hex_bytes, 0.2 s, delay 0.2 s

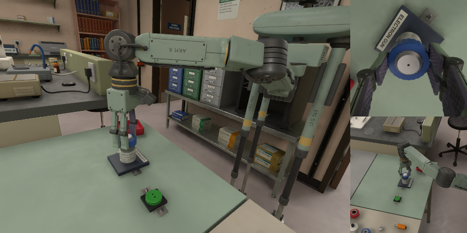R -126 246 444, -1 100 0, -28 0 -96, 52. Camera 333, 2 36 93, 100 -6 0

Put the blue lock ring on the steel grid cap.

800801825800800800A4B
